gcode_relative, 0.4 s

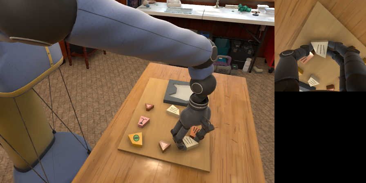R 880 -116 805, 0 0 -100, -83 -56 0, 41, tips 0 -33 176, 15 31 178, -15 31 178. Base. Camera 832 -646 1393, -24 78 -58, 96 29 0

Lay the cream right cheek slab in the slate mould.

G91 G1 X-0.7 Y7.0 Z21.8 A0.0 B0.0 C-0.5 S26.3
